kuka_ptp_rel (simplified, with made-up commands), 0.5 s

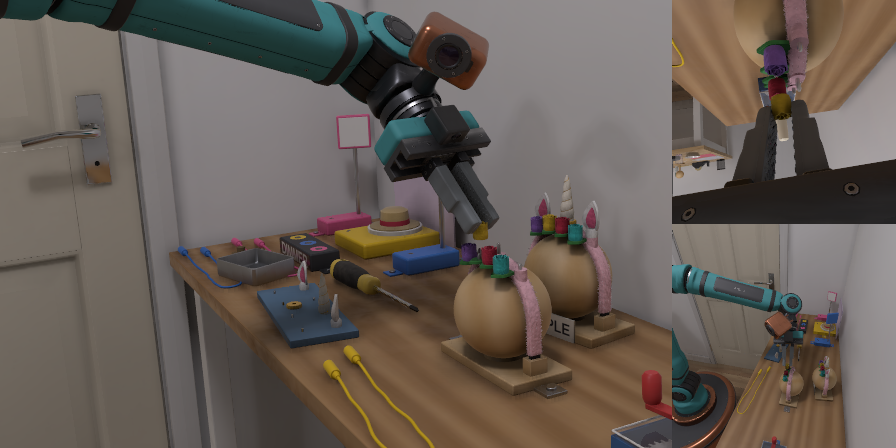R joints -8 0 107 -45 81 105, 646 -71 161, 4 -70 -71, 100 7 0, 14. Base. Camera 130 -716 352, 47 85 -23, 87 -49 -6

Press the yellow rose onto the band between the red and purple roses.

PTP_REL {A1 -0.18, A2 0.12, A3 0.58, A4 0.04, A5 -0.48, A6 0.77}
GRIP(0.1)
